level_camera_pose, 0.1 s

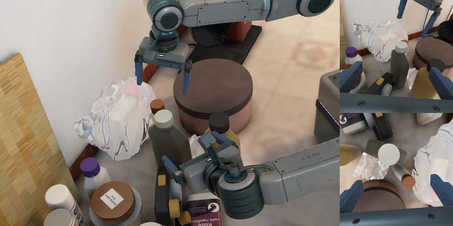R -137 787 861, -18 98 -6, -95 -16 26, 110. L -67 756 614, -42 38 82, 89 0 45, 110. Camera 1110, -11 72 69, 99 15 0
R466697465482598494405484526110 L483689403458538582589500545110

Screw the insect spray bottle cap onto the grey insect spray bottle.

R467694468476597492406479526110
